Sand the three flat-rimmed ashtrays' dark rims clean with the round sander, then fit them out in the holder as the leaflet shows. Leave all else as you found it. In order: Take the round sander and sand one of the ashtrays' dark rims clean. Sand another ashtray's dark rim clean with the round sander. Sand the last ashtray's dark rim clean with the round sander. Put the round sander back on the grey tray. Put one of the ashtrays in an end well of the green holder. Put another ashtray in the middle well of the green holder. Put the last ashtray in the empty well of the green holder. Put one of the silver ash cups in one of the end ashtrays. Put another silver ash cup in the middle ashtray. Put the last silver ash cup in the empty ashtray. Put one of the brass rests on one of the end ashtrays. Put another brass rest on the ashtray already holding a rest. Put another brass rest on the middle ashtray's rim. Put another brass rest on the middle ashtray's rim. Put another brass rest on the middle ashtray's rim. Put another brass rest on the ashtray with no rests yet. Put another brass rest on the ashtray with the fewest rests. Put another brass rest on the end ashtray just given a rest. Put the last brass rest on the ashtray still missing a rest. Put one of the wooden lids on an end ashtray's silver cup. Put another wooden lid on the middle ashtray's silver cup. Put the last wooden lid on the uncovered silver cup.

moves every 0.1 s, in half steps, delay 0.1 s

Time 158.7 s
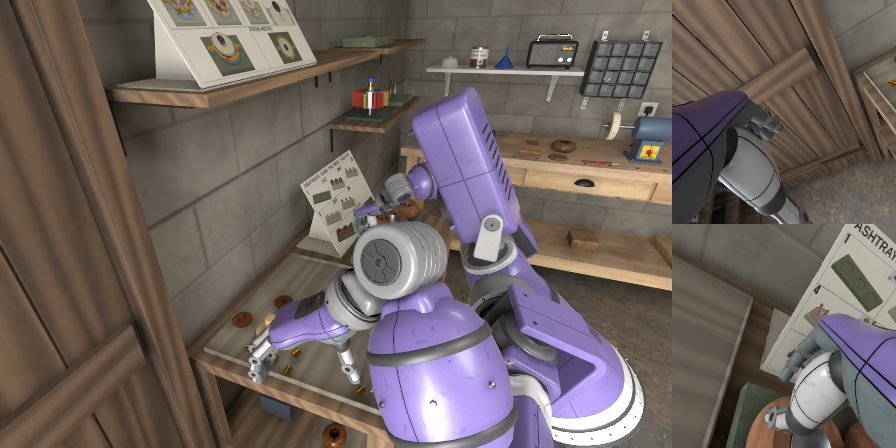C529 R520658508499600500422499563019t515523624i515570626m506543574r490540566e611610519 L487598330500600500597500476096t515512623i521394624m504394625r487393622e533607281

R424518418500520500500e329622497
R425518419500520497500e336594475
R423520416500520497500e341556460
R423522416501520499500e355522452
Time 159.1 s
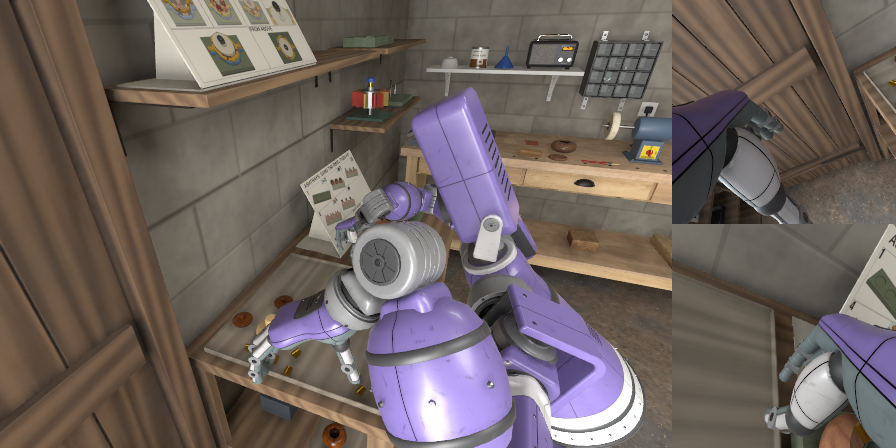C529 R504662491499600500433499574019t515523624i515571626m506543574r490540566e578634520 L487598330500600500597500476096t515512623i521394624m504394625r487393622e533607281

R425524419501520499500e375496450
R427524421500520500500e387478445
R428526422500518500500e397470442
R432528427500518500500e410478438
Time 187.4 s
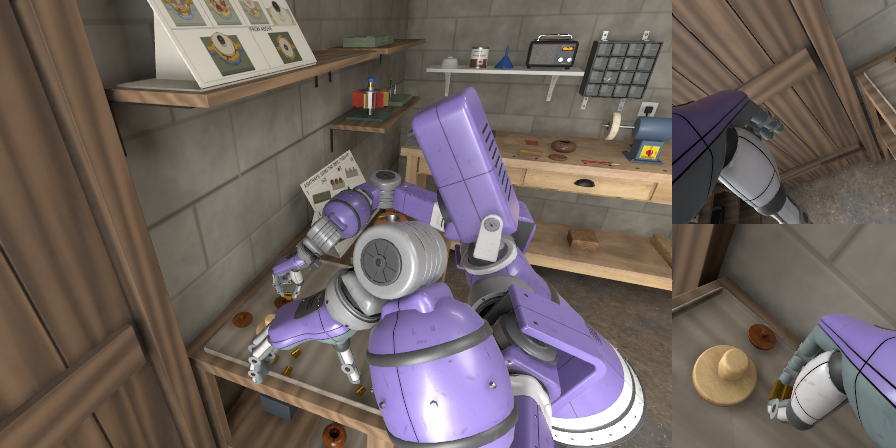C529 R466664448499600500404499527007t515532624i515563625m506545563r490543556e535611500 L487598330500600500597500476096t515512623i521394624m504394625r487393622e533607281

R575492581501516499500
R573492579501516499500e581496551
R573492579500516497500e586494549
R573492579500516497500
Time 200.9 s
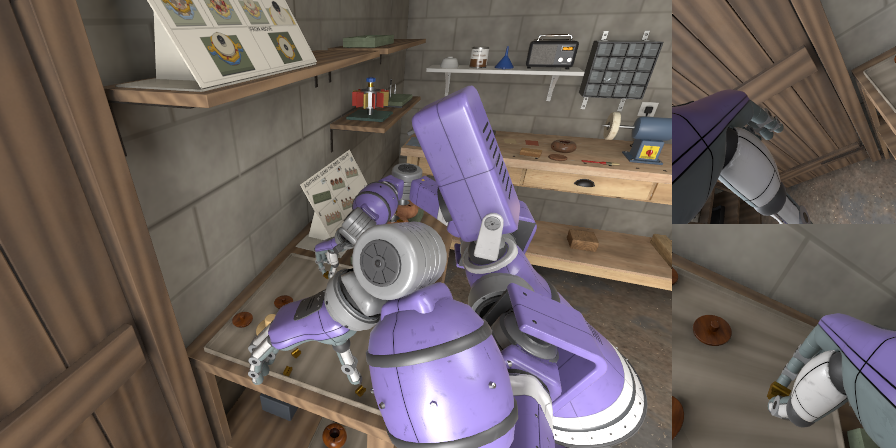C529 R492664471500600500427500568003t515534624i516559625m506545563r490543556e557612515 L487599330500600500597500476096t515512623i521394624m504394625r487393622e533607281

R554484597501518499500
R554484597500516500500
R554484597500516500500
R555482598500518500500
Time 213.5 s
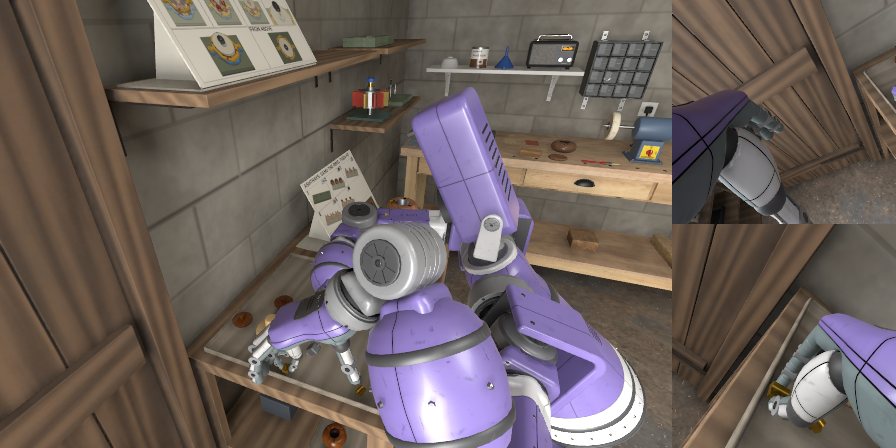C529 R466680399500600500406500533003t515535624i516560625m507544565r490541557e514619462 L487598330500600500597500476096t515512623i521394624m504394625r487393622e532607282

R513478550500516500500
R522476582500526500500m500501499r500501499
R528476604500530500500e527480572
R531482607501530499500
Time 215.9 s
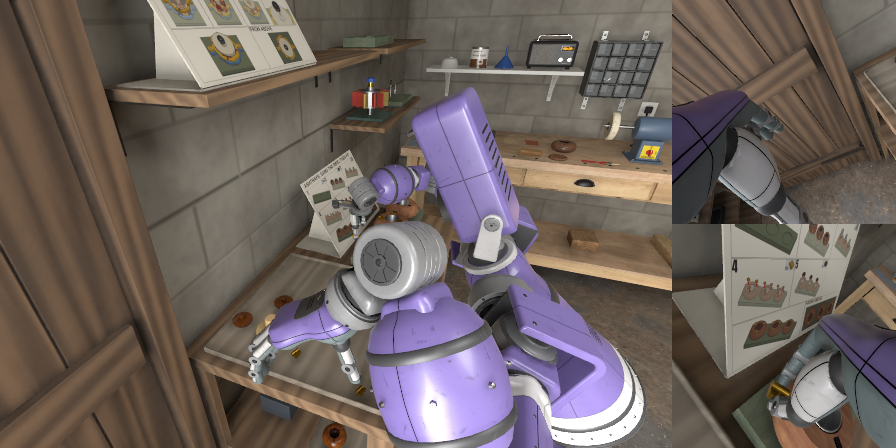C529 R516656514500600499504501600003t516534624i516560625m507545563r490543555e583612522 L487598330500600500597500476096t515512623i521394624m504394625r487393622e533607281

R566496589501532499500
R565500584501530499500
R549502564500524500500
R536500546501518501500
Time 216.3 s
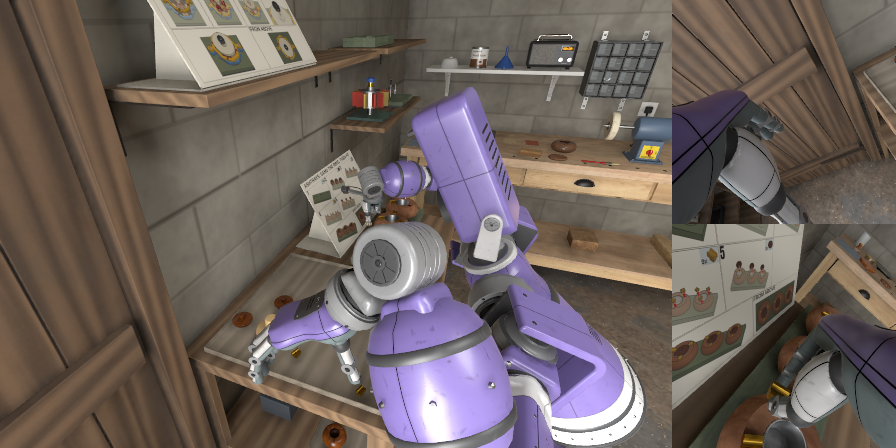C529 R530656533500600500527500596003t516534624i516560625m507545563r490543555e597616522 L487598330500600500597500476096t515512623i521394624m504394625r487393622e533607281

R525500534503512500500
R524502533501512499500
R525502531500512500500
R540498545500518500500
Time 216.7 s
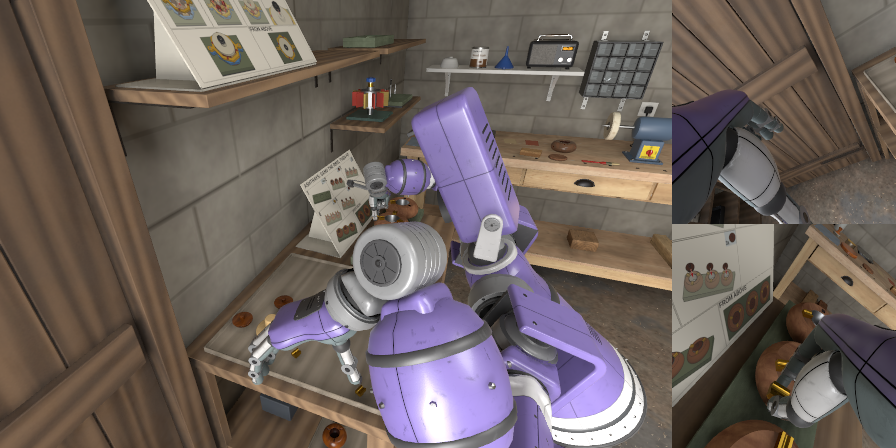C529 R536656541500600500537500593003t516534624i516560625m507545563r490543555e602617522 L487598330500600500597500476096t515512623i521394624m504394625r487393622e533607281

R557498567500526500500
R572500581500530500500e536498492 Le501500501
R576500582501532499500
R576500579501532499500
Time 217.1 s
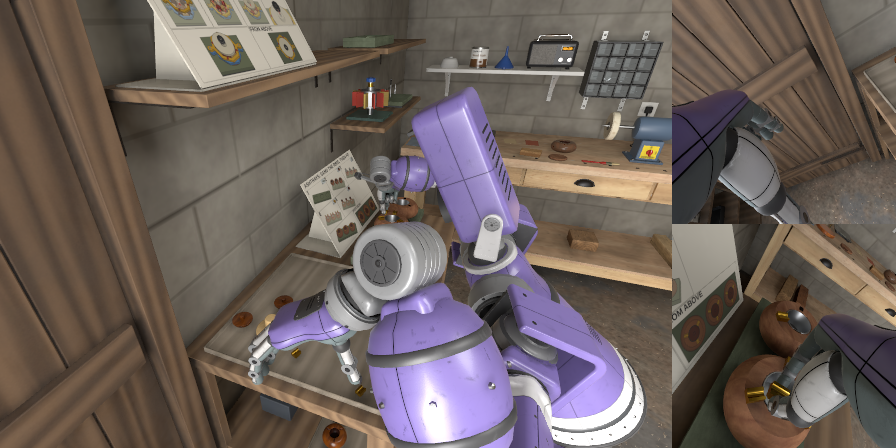C529 R546656553500600499551501586003t516534624i516560625m507545563r490543555e608618521 L487598330500600500597500476096t515512623i521394624m504394625r487393622e533607281

R573502579503532500500
R578506578503532500500
R579508577501530499500
R567510563500526500500
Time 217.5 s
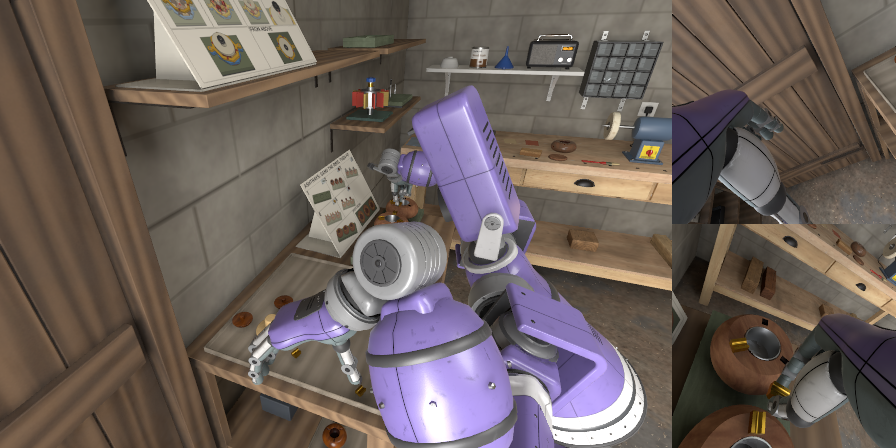C529 R564656572500600500571500570003t516534624i516560625m507545563r490543555e612618519 L487599330500600500597500476096t515512623i521394624m504394625r487393622e533607281

R547510544501520501500
R525510526503510500500
R511510512501504499500
R504506504
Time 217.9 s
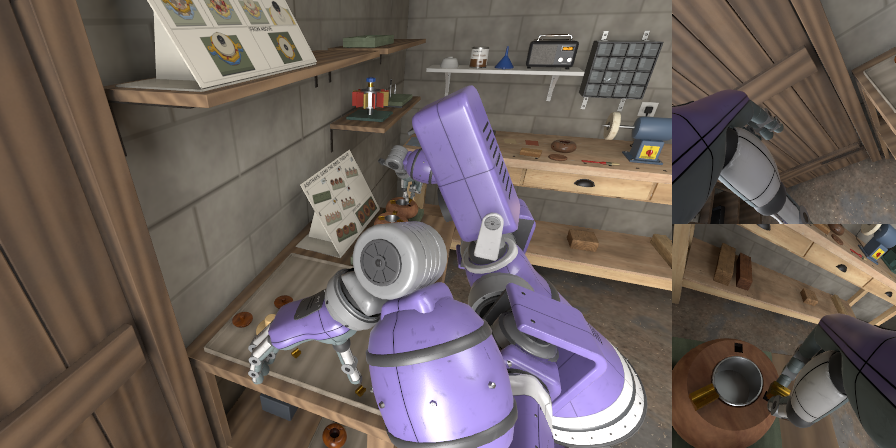C529 R574658581499600500581501559003t516534624i516560625m507545563r490543555e613618519 L487598330500600500597500476096t515512623i521394624m504394625r487393622e533607281

R500502500
hold
hold
R500502497502502496500
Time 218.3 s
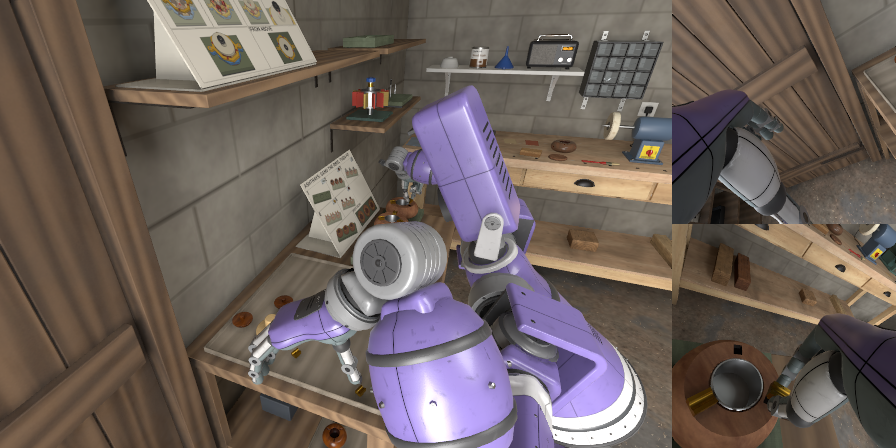C529 R575659582500600500581500559003t516534624i516560625m507545563r490543555e613618519 L487598330500600500597500476096t515512623i521394624m504394625r487393622e533607281

R502506496503502495500
R500510497
R501514499501500499500
R500514500
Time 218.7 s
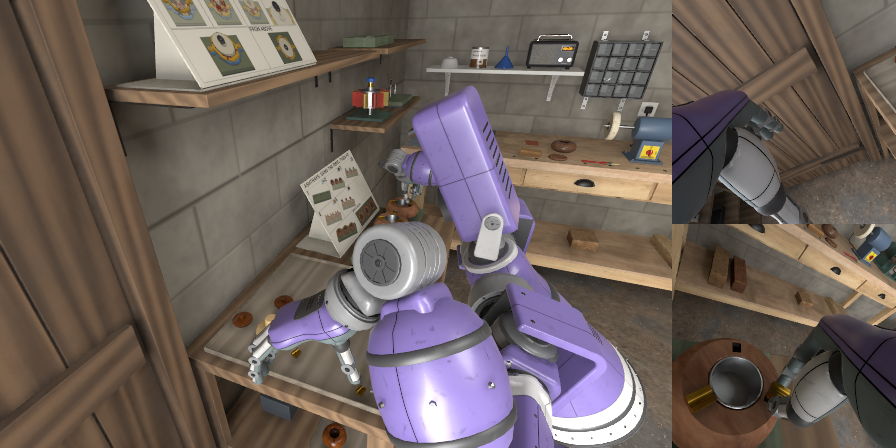C529 R575661582502600502581497558003t516534624i516560625m507545563r490543555e613618519 L487598330500600500597500476096t515512623i521394624m504394625r487393622e533607281

R500512500
R500508500
R500504500
hold
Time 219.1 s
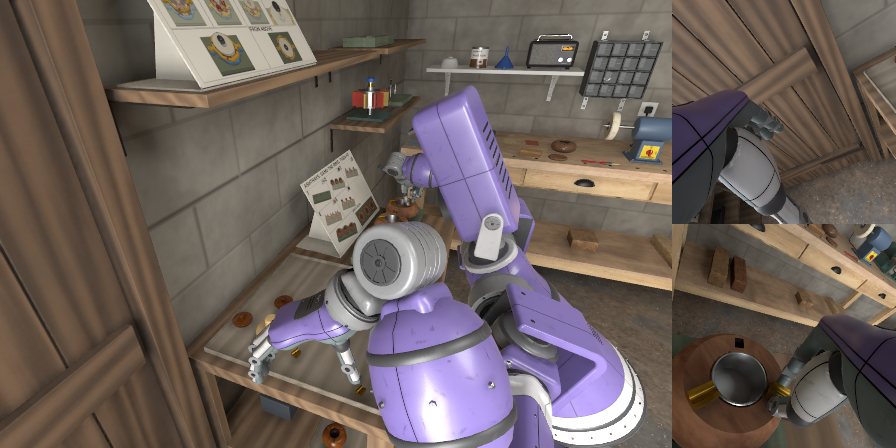C529 R575663582503600502581497558003t516534624i516560625m507545563r490543555e613618519 L487598330500600500597500476096t515512623i521394624m504394625r487393622e533607281

hold
Rt502507498i501492497
Rt500502499i500497499
Rt500499500i500501500
Ri500502500
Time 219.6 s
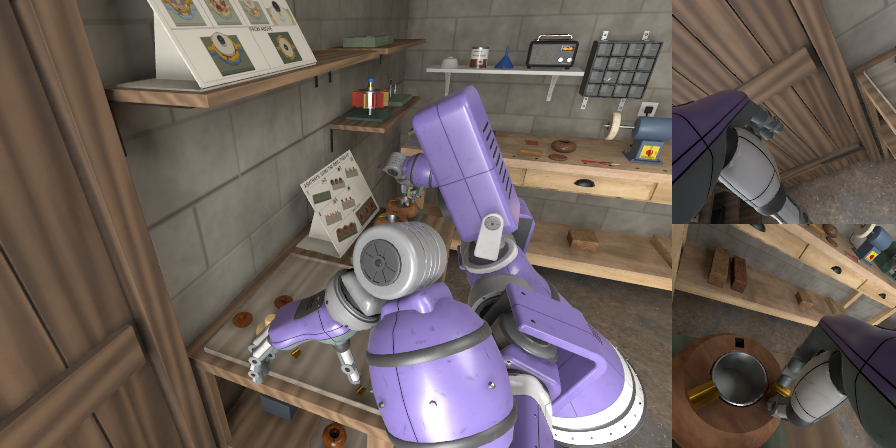C529 R575663582503600502581497558004t516533624i516560625m507545563r490543555e613618519 L487598330500600500597500476096t515512623i521394624m504394625r487393622e533607281

Rt500499500i500502500
Rt500498500i500502500
Rt500496500i500503500
Rt500496500i500503500m500500502r500499502
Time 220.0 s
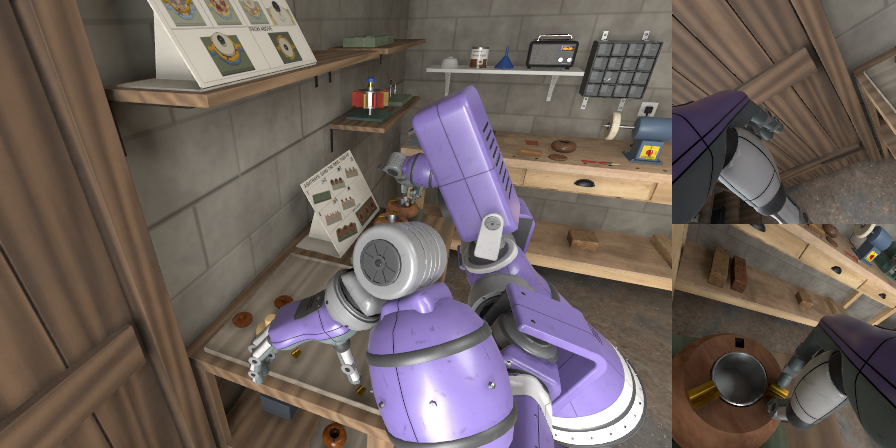C529 R575663582503600502581497558007t516532624i516563625m507545563r490543555e613618519 L487598330500600500597500476096t515512623i521394624m504394625r487393622e533607281

Ri499503500m500499506r500499505
Rt499498500m500498507r500499505
Rm499499507r500499505
Rt499499500m499500505r500499505
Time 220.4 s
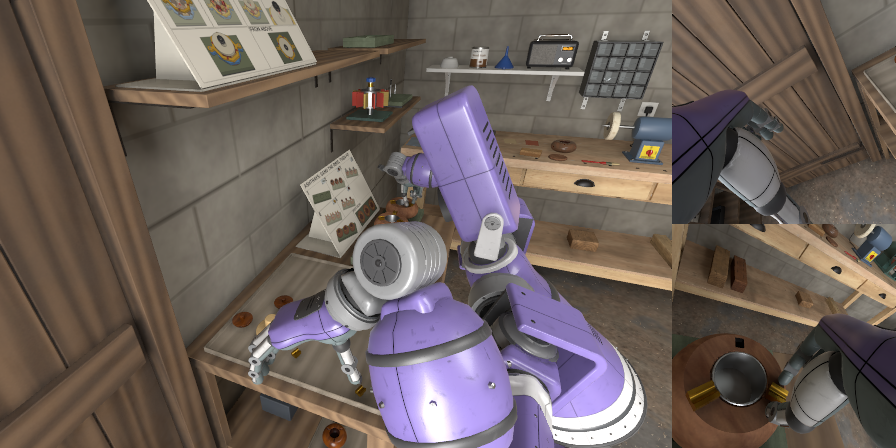C529 R575663582503600502581497558012t516528624i515566625m507543569r490542560e613618519 L487598330500600500597500476096t515512623i521394624m504394625r487393622e533607281

Rr500499505
Rm500500502
Rm500500502
R500498500
R500486500
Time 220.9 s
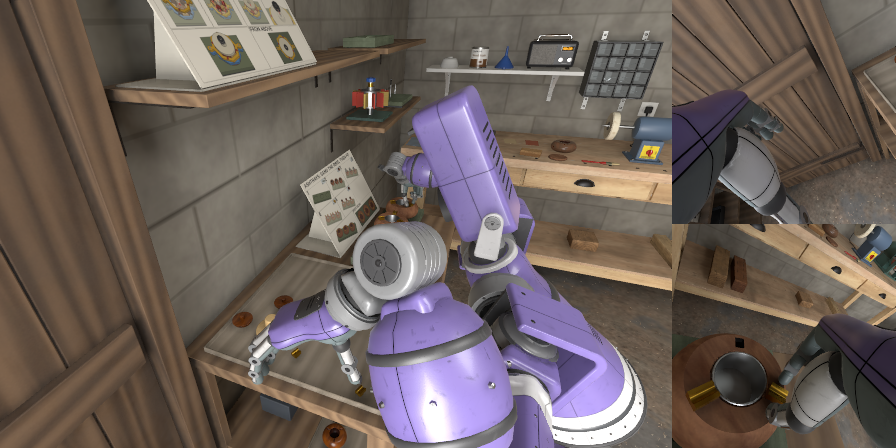C529 R575663582503600502581497558012t515528624i515566625m506543573r490541565e613618519 L487598330500600500597500476096t515512623i521394624m504394625r487393622e533607281

R499474499
R495474494499496499500
R488482487499492499500t500496500i500504500
R474488467500480500500
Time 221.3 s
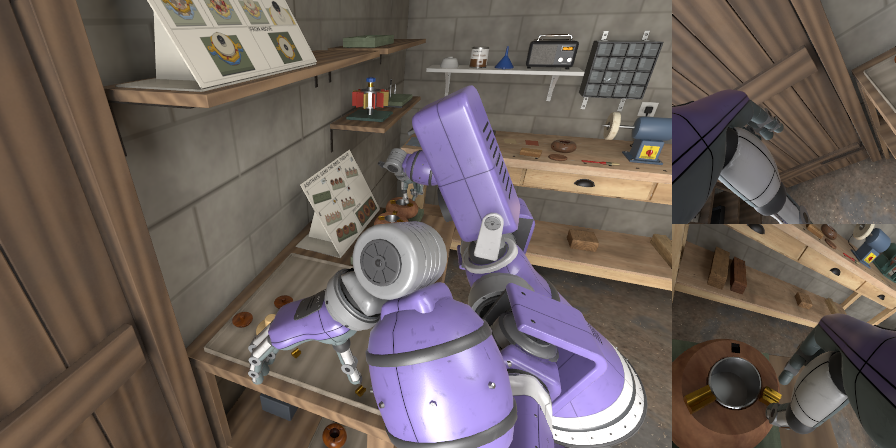C529 R575659581503600501581497559012t515528624i515566625m506543574r490541566e613618519 L487598330500600500597500476096t515512623i521394624m504394625r487393622e533607281

R459492448500470500500
R451494439500464500500
R448498439499462501500
R448500439499462501500
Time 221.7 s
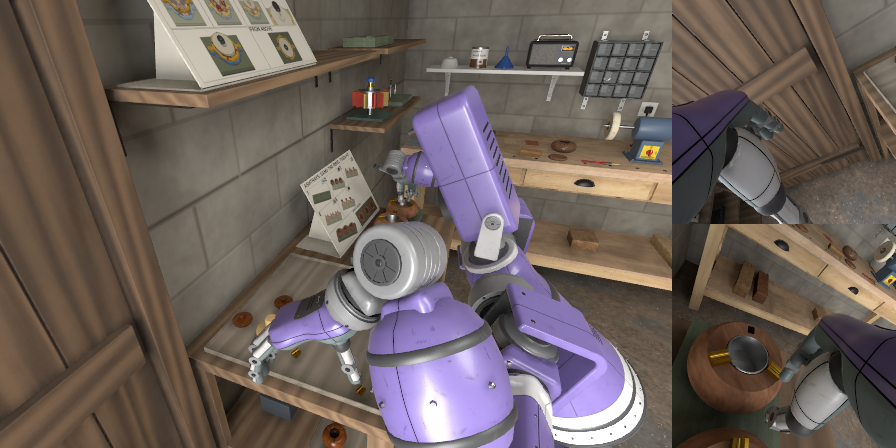C529 R567657572503600503568496573018t515524624i515570625m506543574r490541566e616618518 L487598330500600500597500476096t515512623i521394624m504394625r487393622e533607281

R450500438499462501500e506506497
R453500438497462500500e504508499
R451500436497462500500
R450500435499462501500
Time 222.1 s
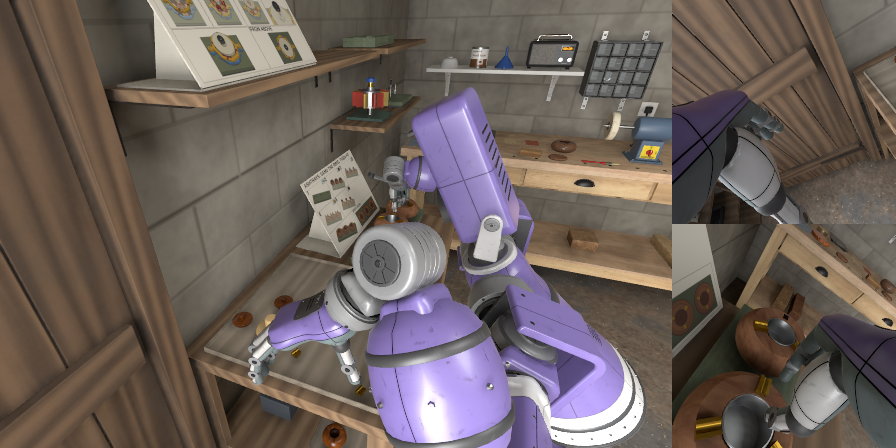C529 R558657560502600503548497588018t515524624i515570625m506543574r490541566e618619518 L487599330500600500597500476096t515512623i521394624m504394625r487393622e532608282

R451500436500462500500
R453500438500462500500
R453500438499462501500
R453500435497462500500
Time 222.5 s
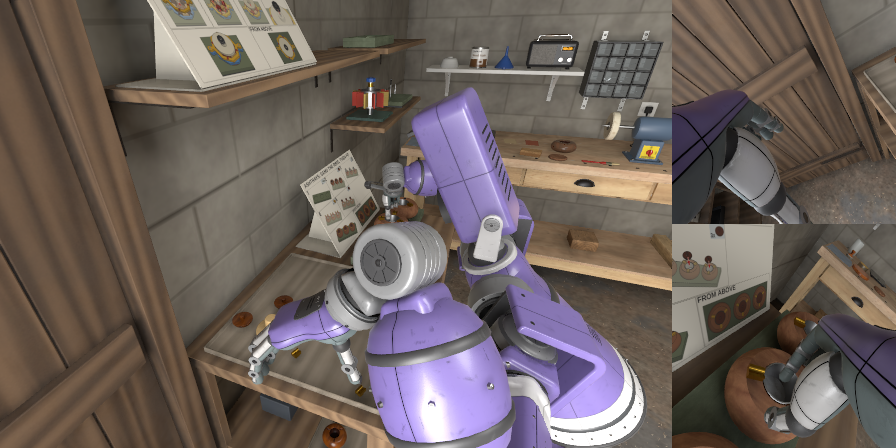C529 R548657547501600503522497597018t515524624i515570625m506543574r490541566e616618518 L487598330500600500597500476096t515512623i521394624m504394625r487393622e532608282

R454500434497462500500
R453500435499462501500
R453500435499462501500
R454502434500462500500
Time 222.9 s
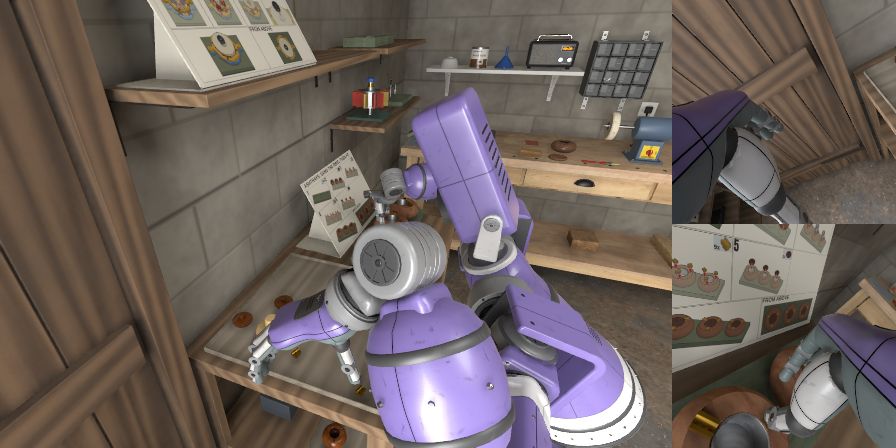C529 R536657531500600503491497600018t515524624i515570625m506543574r490541566e613618519 L487598330500600500597500476096t515512623i521394624m504394625r487393622e532608282

R457502437500462500500
R456500435499462501500
R457500434497464500500
R456504432497462500500
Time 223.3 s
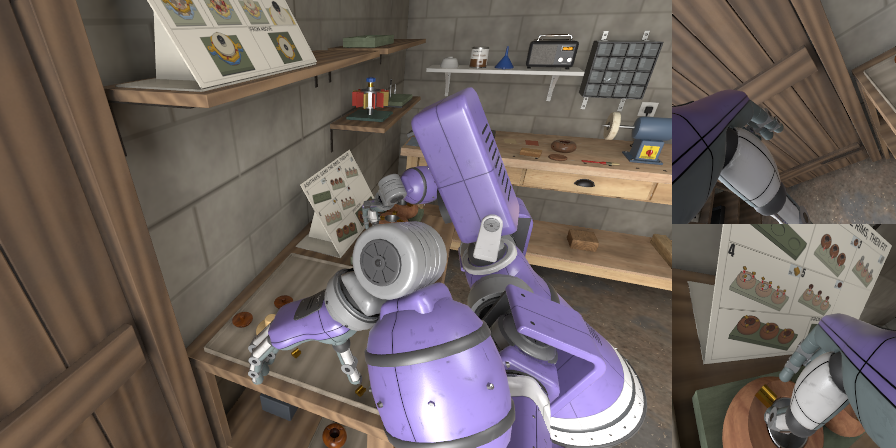C529 R527657518499600503464497593018t515524624i515570625m506543574r490541566e607618521 L487598330500600500597500476096t515512623i521394624m504394625r487393622e532608282

R457508434500462500500
R457510434500462500500
R459512432500462500500e456498505
R457512431499460501500e456496505
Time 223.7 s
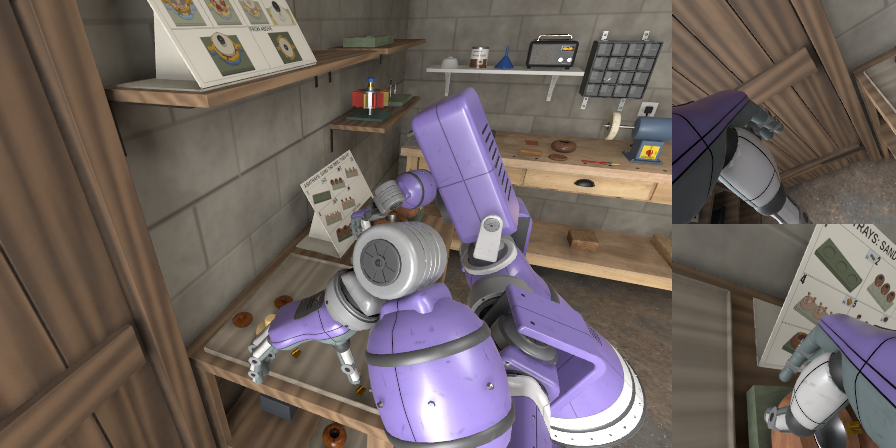C529 R518659503500600502440498580018t515524624i515570625m506543574r490541566e598618522 L487598330500600500597500476096t515512623i521394624m504394625r487393622e532608282

R457510431499462501500e453496502
R459510432497462500500e452500500
R460510431497462500500e449500497
R461510433500462500500e447500494
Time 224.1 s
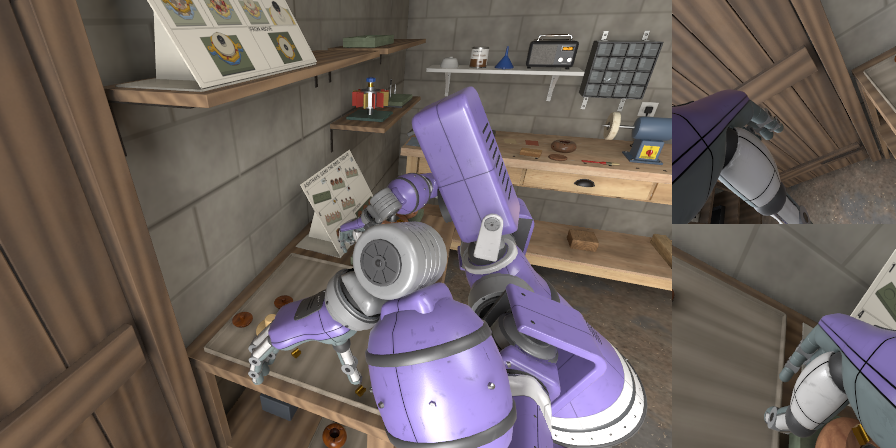C529 R509661489499600501420498559018t515524624i515570625m506543574r490541566e587617523 L487599330500600500597500476096t515512623i521394624m504394625r487393622e532607282

R461510433500462500500
R460510431499462501500
R460512431499462501500
R462510430500462500500
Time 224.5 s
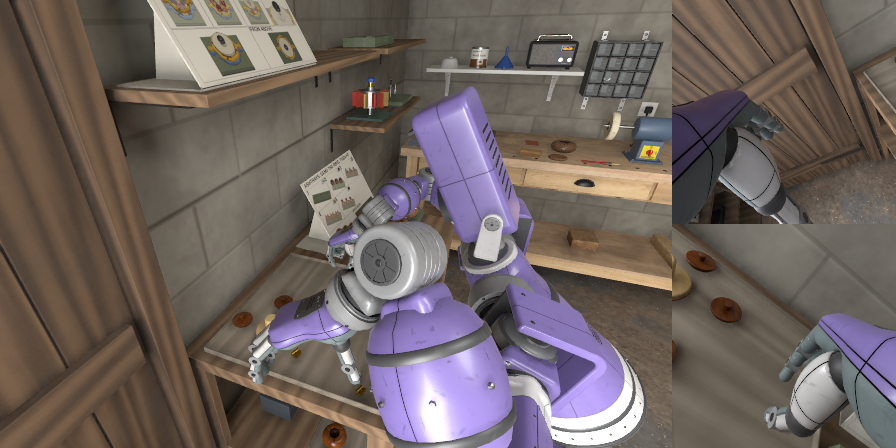C529 R500663474499600501406499535018t515524624i515570625m506543574r490541566e576618521 L487598330500600500597500476096t515512623i521394624m504394625r487393622e532607281

R463510431500462500500
R463510428497462500500e446500481
R463510428497462500500e443498478
R463512428500462500500 Le500502500
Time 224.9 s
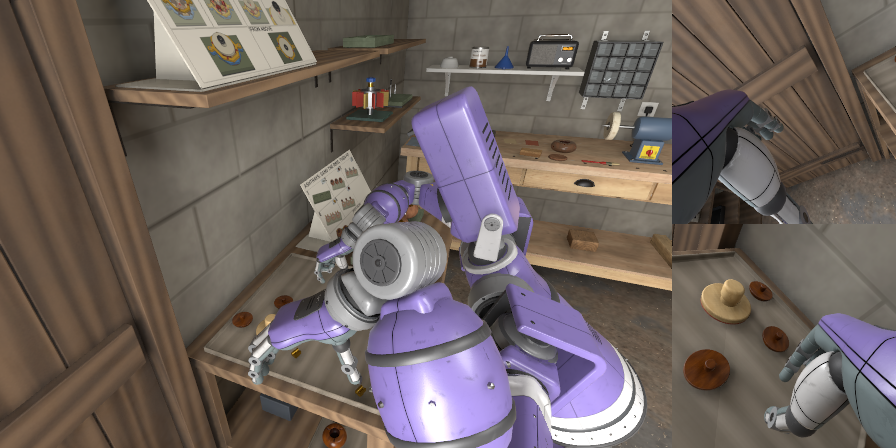C529 R493665461499600501401499511018t515524624i515570625m506543574r490541566e563619518 L487598330500600500597500476096t515512623i521394624m504394625r487393622e533607281

R464512430500462500500
R463506428499462501500
R466512429499462501500
R465512427500462500500
